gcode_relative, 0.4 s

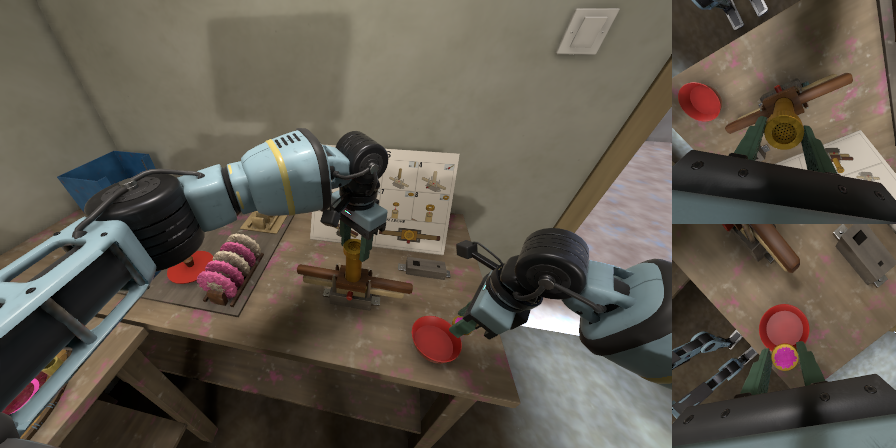R 478 -173 921, 13 22 -97, 86 -51 0, 35. L 580 45 981, 1 0 -100, 64 77 0, 48. Base. Camera 177 15 1369, 77 14 -63, 18 -98 0

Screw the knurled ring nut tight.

T1 G91 G1 X0.0 Y0.0 Z0.0 A0.0 B0.0 C0.0 S22.1
T2 G91 G1 X0.5 Y0.6 Z0.6 A-0.2 B0.1 C-1.4 S63.4
